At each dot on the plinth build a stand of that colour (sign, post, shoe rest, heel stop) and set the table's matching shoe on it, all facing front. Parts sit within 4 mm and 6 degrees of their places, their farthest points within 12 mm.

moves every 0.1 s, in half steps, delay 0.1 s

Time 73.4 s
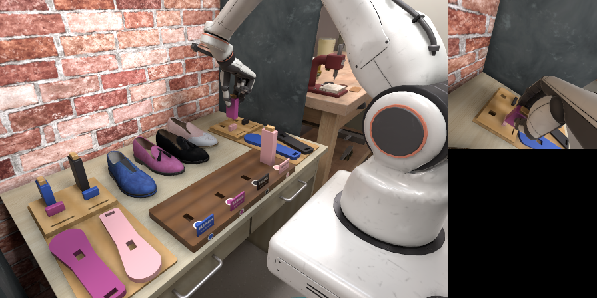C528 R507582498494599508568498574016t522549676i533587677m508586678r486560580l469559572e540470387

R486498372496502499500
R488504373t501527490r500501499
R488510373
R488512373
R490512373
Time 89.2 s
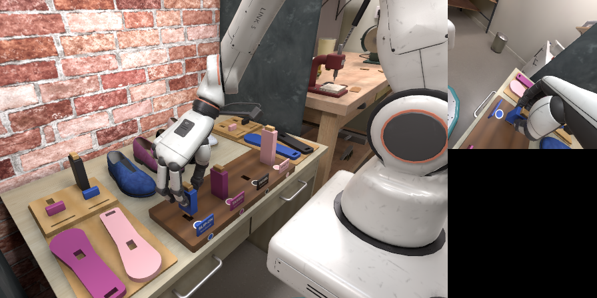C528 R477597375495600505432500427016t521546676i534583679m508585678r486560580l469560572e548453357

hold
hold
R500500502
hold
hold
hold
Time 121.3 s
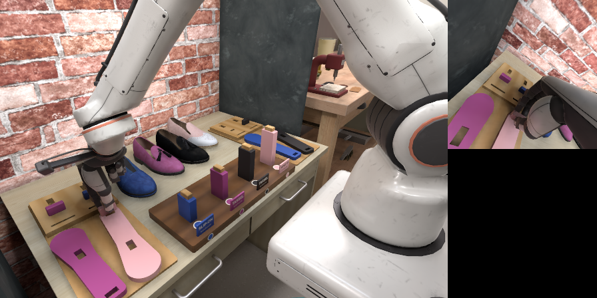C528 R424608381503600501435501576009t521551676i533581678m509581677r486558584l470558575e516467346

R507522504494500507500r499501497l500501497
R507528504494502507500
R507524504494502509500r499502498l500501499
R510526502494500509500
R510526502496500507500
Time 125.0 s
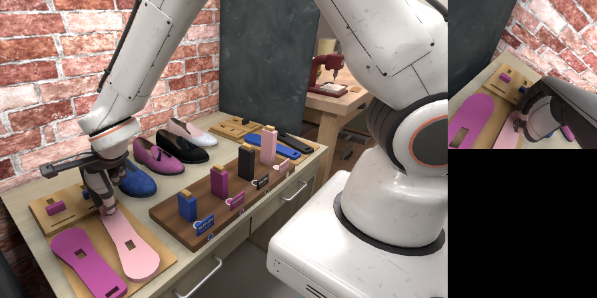C528 R424609381501600502435499576023t522544676i533589678m509588678r486557591l470555581e515468346

Rt500503500i500495500m500496500
Rm500496500
Rt500503500i500495500m500495500
Rt500503500i500495500m500495500
Ri500495500m500495500
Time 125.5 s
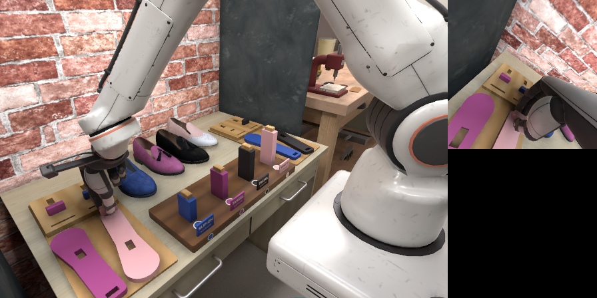C528 R424609381501600502435499576013t522548676i534582678m509582678r486557594l469555584e515468346

Rt500499500i500499500m500500499
Rt501510497i499496498m500496498r500500498l501500499
Rt502521493i498491496m499492496r500500496l501501496
Rt502528490i498488495m499488495r500500496
Rt502526491r500500496l501501496
Ri498487495m499488494r500500496l501501497
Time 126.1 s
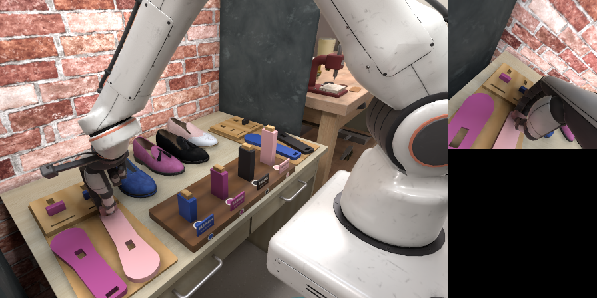C528 R424609381501600502435499576009t522550676i534580678m509580677r486557590l470556580e515468346

Rr500500496l501501497
Rr500501496l500501497
Rr500501496l500501497
R502498500
R502504498500502502500t503526491r500501496l500501497
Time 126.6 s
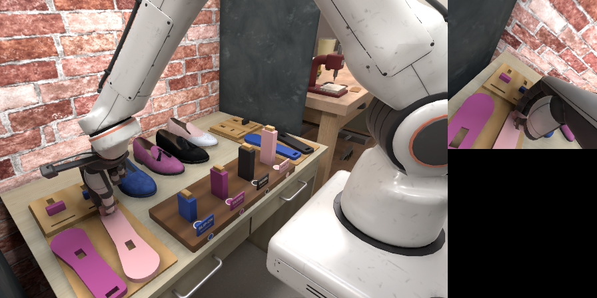C528 R424609381501600502435499576009t522550676i534580678m509580677r486558584l470558575e515468346

R502512498
R504518499500502502500
R504524499m500489495r499502498l500501499
R507526497500502502500
R506524499
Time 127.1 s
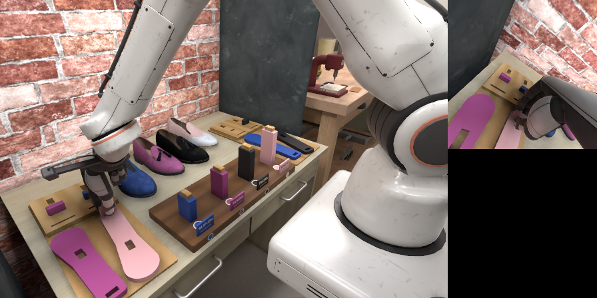C528 R423612381499600502437498577009t521550676i534580677m509580677r486560580l469560573e514469346

R506528499500502500500
R507534497500502500500
hold
R508534500
hold
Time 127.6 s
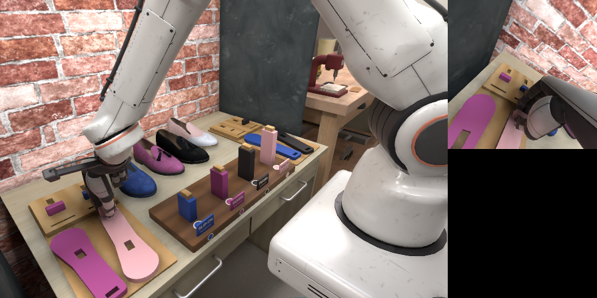C528 R423612381497600501438498578009t521550675i534580677m510581677r486560580l469560572e514469346

hold
R504516499502500500500
R502502500
R502498500502500500500
hold
hold
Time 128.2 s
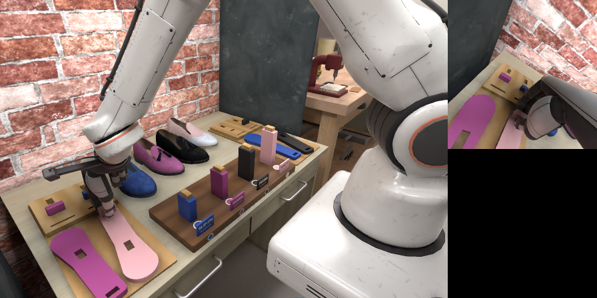C528 R423612381497600501438498578009t521550676i534580677m510581677r486560580l469560572e514469346

R502500500t502519494i498490497m499490496
R502502500t501507498i499497499m500497499
Rt500499500i500501500m500501500
Rt500499500
Rt500498500i500502500m500502500
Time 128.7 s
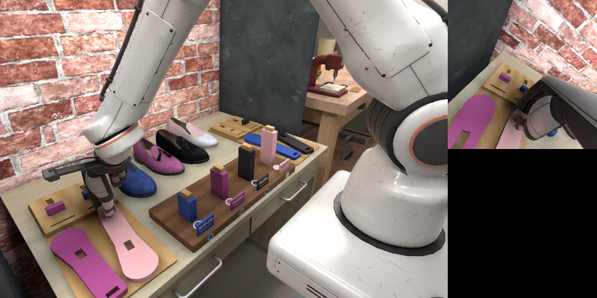C528 R423611381497600501438497578012t521549676i534582678m510582678r486560580l469560572e514469346

Rt500498500i500502500m500502500
Rt500494500i500507500m500507500r500499502l500499502
Rt500489501i500510500m500509500r500496504l500500504
R502502500t500487501m499508500r500498508l500498505
Rt500488501i499504500r500499506l501497508
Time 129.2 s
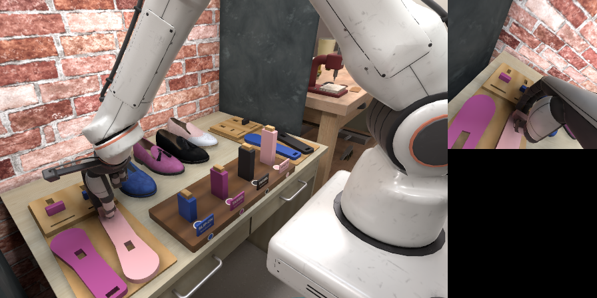C528 R423612381497600501438497578028t521542676i534592678m510592678r486557584l468559576e514469346

Rt500490501r500500504l501498505
Rr500500503
Rr500500503l501500502
Rt500495501r500500503
Rt500496502r500500503l500500502
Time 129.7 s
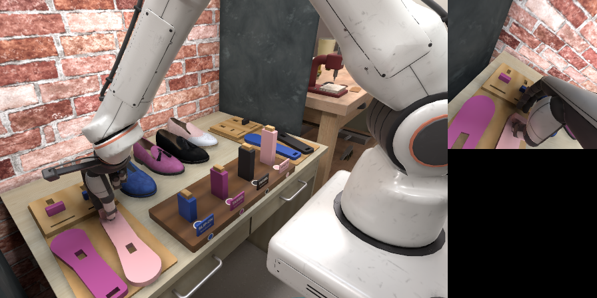C528 R423611381497600501438498578036t522536676i533593678m509593678r486557591l469557582e514469346

Rt500497502r500500503l500499502
Rt500498501
Rt500499501l501499501
hold
R504502499500498498500t500501500i500496500m500496500
R505498497500496492500
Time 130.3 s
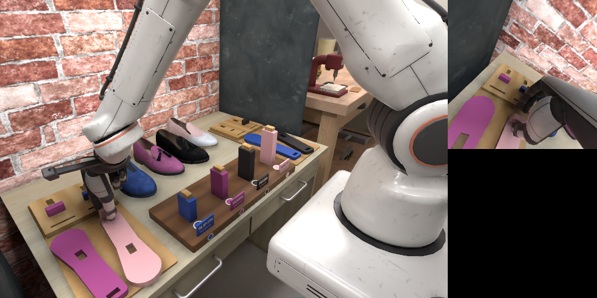C528 R423611380497600501438498578035t522536677i533593678m509593678r486557594l470556585e514469346

R505494497500494492500i500496500m500496500
R503492497499496496500i500496500m500496500
Ri500496500m500496500
Ri500496500m500496500
Ri500496500m500496500
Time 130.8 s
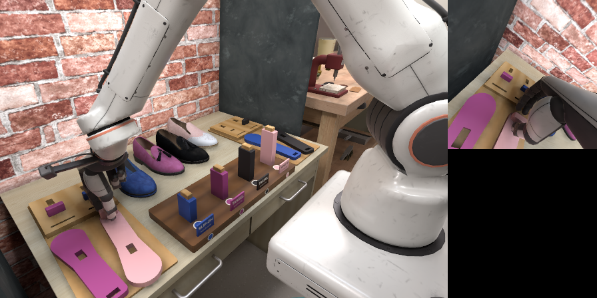C528 R424611380502600500435502576028t522537677i533586678m509586678r486557594l470556585e515468346

Ri500496500m500496500
Ri500495500m500496500
Ri500495500m500496500
Ri500495500m500496500
Rt500501500i500495500m500495500
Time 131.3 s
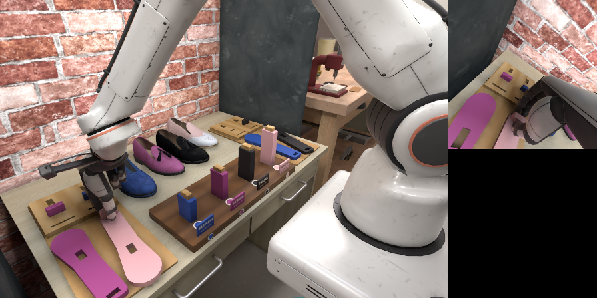C528 R424611380502600500435502576021t522537677i534579678m509580678r486557594l470556585e515468346

Ri500495500m500495500
Rt500504500i500498500m500499500
R502498500t500512498i499496499m500498499r500500499l500500499
Rt501522495i498492497m499493497r500500496l501500496
Rt502530491i497487494m499488494
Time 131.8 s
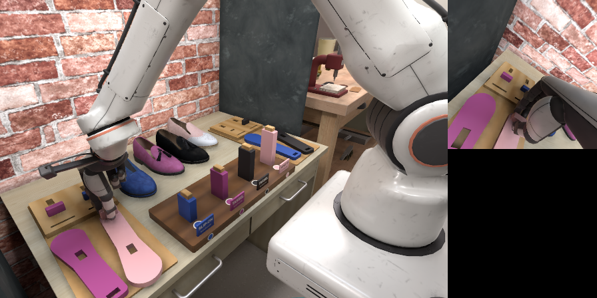C528 R424611380502600500435502576012t522542677i534574678m509575677r486557593l470556584e515468346

Rt503529491i496485494m499487494r500500496l501501496
Rt503529490i496484493m499487493r500500496l501501496
Ri496484494r500500496
Rr500501496l500501497
Rr500501496l500501497
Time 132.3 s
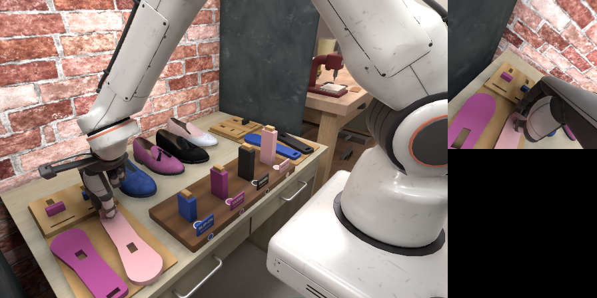C528 R424611380502600500435502576009t521544676i534574678m508574677r486557586l470557578e515468346

R502502500
R502510500500500502500t503529491r500501496l500501497
R504516501501502504500
R506522501
R506528501500502502500r499502498l500501499
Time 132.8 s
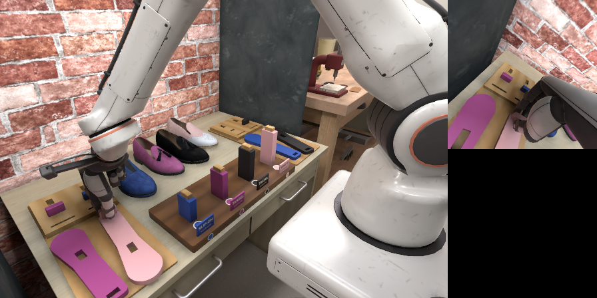C528 R423611380500600500436500577009t521543677i534573678m508574677r486558581l469558573e514469346

R506530501500502502500
R506536501502502502500
R506544501503504503500
R508546502
hold
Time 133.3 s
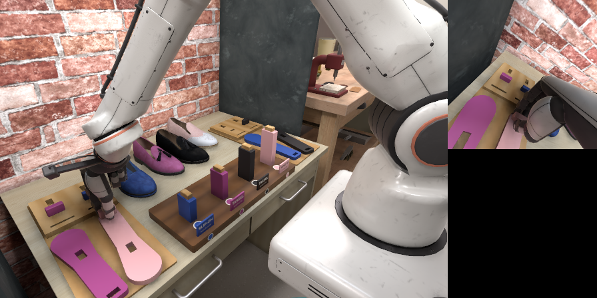C528 R423612380497600498437500578009t520543676i534573678m508574677r486560580l469560573e514469347

hold
R506514501504500501500
R504488501500500500500
R502482498t503530490i496486494m499487494r500501499
hold
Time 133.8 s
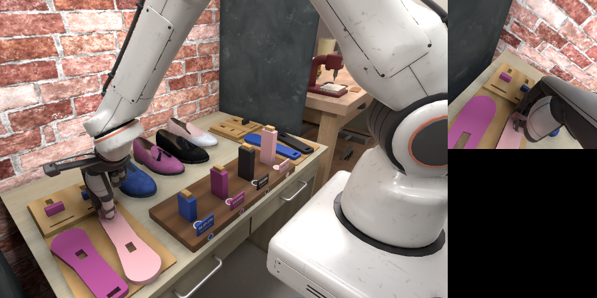C528 R423611380498600497437502578009t521543677i534573678m508574677r486560580l469560573e515468347

hold
R500494500502500502500
hold
hold
R502506500t502523494i498489496m500490496
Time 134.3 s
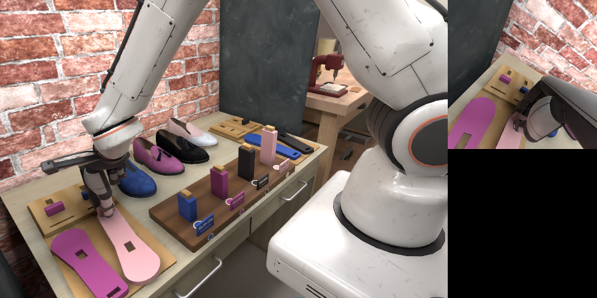C528 R422610380497600498437500578009t521543677i533573678m508574677r486561579l469559572e516468347

R504512501t501508498i499496498m500497498
R504510501t500499500i500501500m500501500
Rt500499500
Rt500499500i500502500m500502500
Rt500498500i499502500m500502500
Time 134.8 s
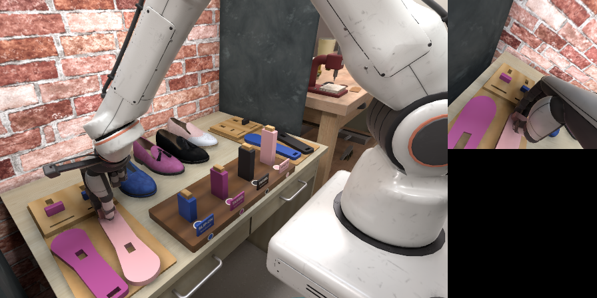C528 R423611380497600498437500578013t521541677i534575679m508576678r486561579l469559572e515469347

Rt500496500i500507500m500508500r500499502l500499502
Rt501491499i500520501m500515500r500496504l500500504
Rt501491499m501514500r500497509l501497507
Rt501495499i500510499r500499506l502496506
R502498500t500502500r500500504l501498506
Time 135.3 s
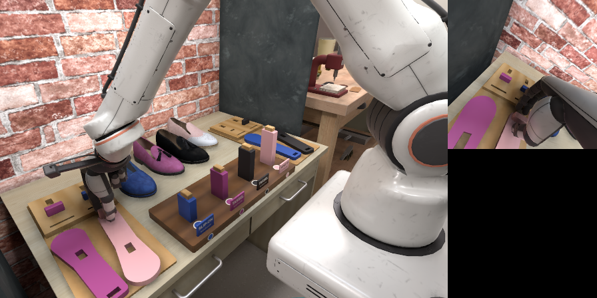C528 R423612380497600498437500578039t521532676i533594679m508591678r486557586l469557578e515469347

Rt500508501i500492499m500496500r500500507l501499505
R505494497499498496500t500506501i500495500
R505490495497496493500t500506500i500496500m500496500
R506488493499496494500t500506500i500495500m500496500l500500501
R508492493499496494500m500496500
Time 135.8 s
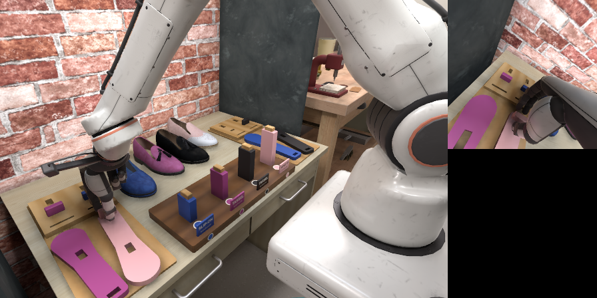C528 R423610379500600497436503577027t522540677i533588678m509588678r486557594l470555584e515468347

Rt500505500i500495500m500496500
Rt500505500i500495500m500496500
Rt500505500i500495500m500496500
Rt500505500i500494500m500495500
Rt499500500i500499500m500495500
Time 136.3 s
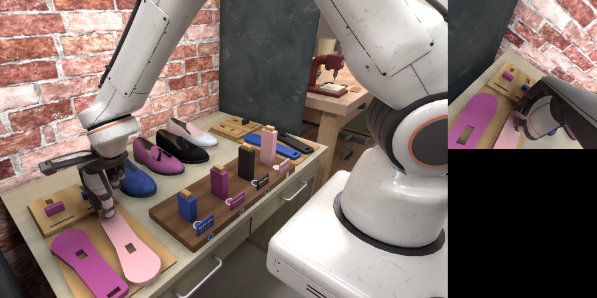C528 R424610378503600497435504576013t522547677i534581679m509581678r486557594l470555585e516468347

Rt500506498i499496498m500498499r500500499
Rt501518495i498492497m500495497r500500496l501501497
Rt503528490i498488495m499491494l501501496
Rt503530489i497486495m499489494r500500496
Ri497485495m499487494r500500496l501501496
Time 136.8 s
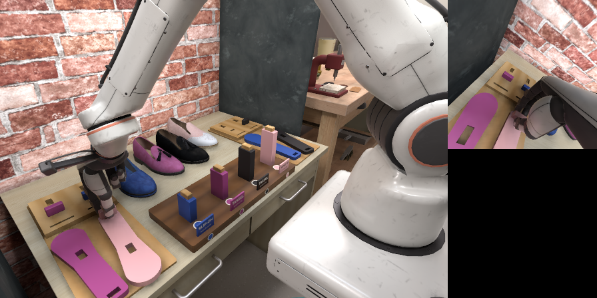C528 R424610378503600497435504576009t522550676i534580678m508580677r486557590l470556581e516468347

Ri497485494r500500496
Rt503528490i497484494r500501496l501501497
R502504500r500501496l500501497
R504510499502502502500
R505516497503502503500i497485494r499501496l500501497
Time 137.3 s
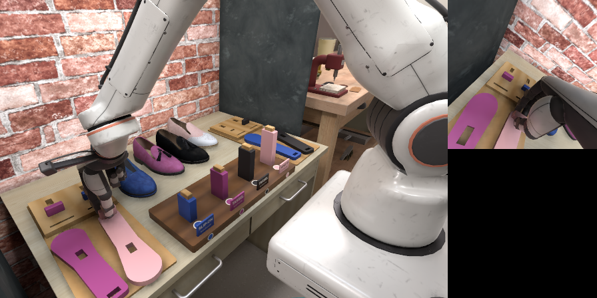C528 R424610378502600497435503576009t521549676i534579678m509580677r486558584l470558576e515468346

R505522497
R506524499502502500500r499501497l500501497
R506522499503504503500
R509530498r500502498
R509536498504502501500
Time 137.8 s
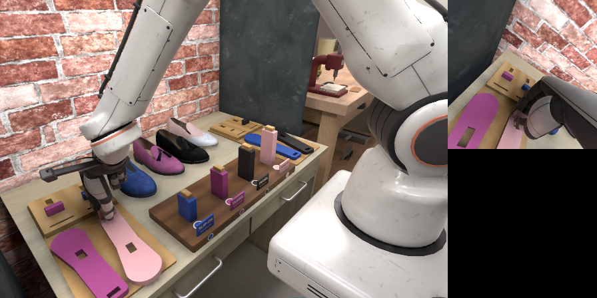C528 R424612378499600499437500577009t521550676i534579678m509580678r486559580l469559573e514469346

hold
hold
hold
R506510499502500500500
R504486501500500500500
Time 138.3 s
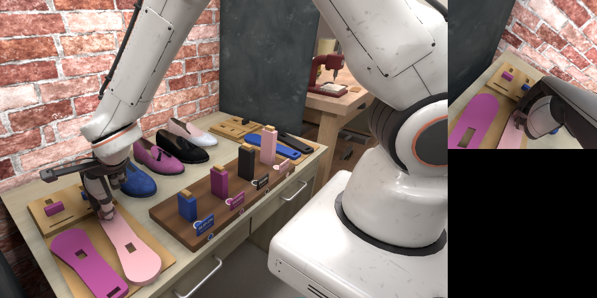C528 R424612378499600499437500578009t521550676i534579678m509580678r486560580l469559572e515469346

R500480500
hold
hold
hold
R502504500t502522493i498489496m500490496r500501500
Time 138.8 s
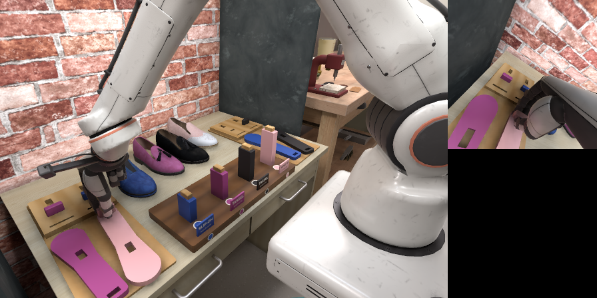C528 R423609378499600499437500578009t521549676i534579678m509580678r486560580l469559572e516467345

R502510500t501507498i499496499m500497499
R502508500t500499500i500501500m500501500r500499500
Rt500499500i500501500r500499500
Rt500499500i500502500m500502500
Rt500498500i500502500m500502500
Rt500495500i500507500m500506500r500500502l500499502
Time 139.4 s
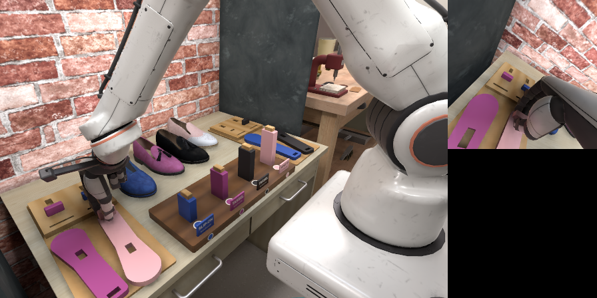C528 R423611378499600499437500578014t521547677i534582679m509583678r486560580l469559572e515468346

Rt500491500i500511500m500510500r500497504
Rt500494500r500498508l501497507
Rt500498500l501498505
Rt500502500i500501500m500501500r500500504
R502484500500506500500t500496500i500505500m500505500r500500503l501498504
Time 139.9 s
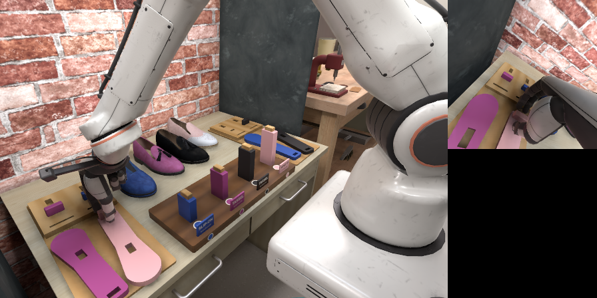C528 R423611378499600499437500578032t521539677i534593679m509593678r486557588l469556579e515468346

R504468501500514500500t500490500i500510500m500511500r500500503
R507462495502534502500t500485500i500515500m500515500r500500503l501499503
R515468489502556500500t501488500r499500503l500500502
R525476477500568498500m500506500r499500503l500501502
R534482466500570498500
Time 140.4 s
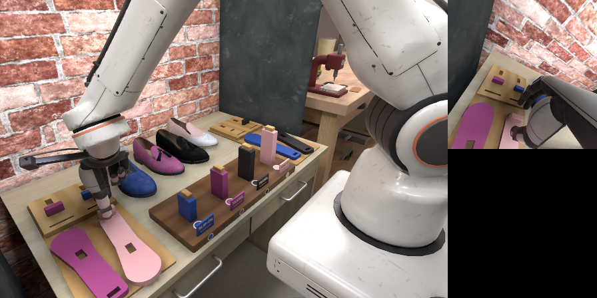C528 R425604376497600500464499593061t521525677i534608679m509608678r486557592l470555583e516467340

R542488458500572498500t500499500r500500501
R545494452500572498500
R548498447498572498500
R549502445498572498500
R548504447498570498500
